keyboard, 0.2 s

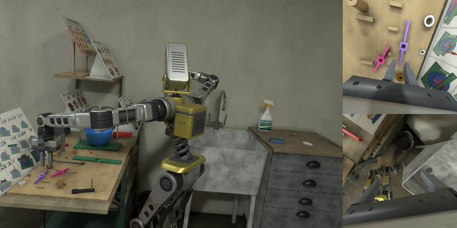R 18 282 1916, 0 100 0, 56 0 83, 110. L -527 520 1154, 0 100 0, -100 0 4, 22. Base. Camera 580, 2 20 98, 100 -9 0

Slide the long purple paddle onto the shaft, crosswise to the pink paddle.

L> a2 f5 s6 q2
